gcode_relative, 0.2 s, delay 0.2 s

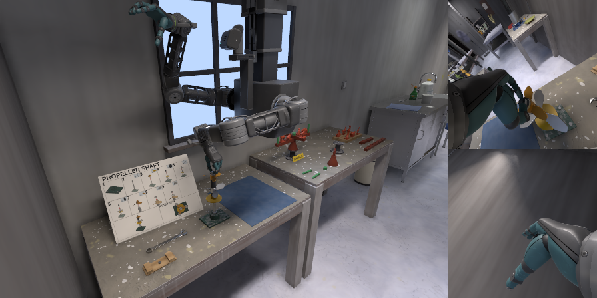R 566 4 936, 70 42 -57, 56 18 81, 96, tips 15 -12 123, 21 106 124, 4 106 125, -13 107 122. L 312 -21 277, 0 -1 -100, 3 -100 1, 5, tips 18 -32 107, 19 -60 108, 7 -45 63, -10 -43 56. Base. Camera 920 897 851, -55 -75 -37, -80 60 -3

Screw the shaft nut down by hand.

T2 G91 G1 X0.2 Y0.1 Z-0.5 A0.0 B0.0 C0.0 S0.0
